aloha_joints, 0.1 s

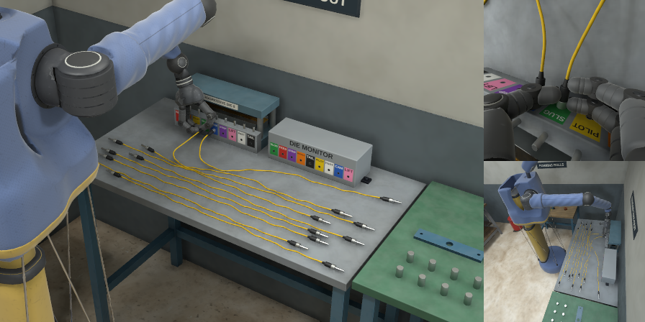R joints 92 3 -133 66 -75 14 65, 848 -130 34, -11 -39 -91, 4 92 -40, 7, tips 0 -16 157, 15 13 158, -15 14 159. Torso joints 846. Base. Camera -1208 -1220 1414, 76 35 -55, 41 -91 0
[1.606, 0.055, -2.324, 1.148, -1.311, 0.246, 1.136, 0.05, 0.000, -0.016, 0.157, 0.015, 0.013, 0.158, -0.015, 0.014, 0.159, 0.846, 0.000, 0.000, 0.000]

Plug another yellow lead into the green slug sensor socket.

[1.604, 0.050, -2.323, 1.132, -1.322, 0.261, 1.133, 0.22, 0.000, -0.030, 0.160, 0.015, 0.026, 0.160, -0.015, 0.028, 0.160, 0.846, 0.000, 0.000, 0.000]
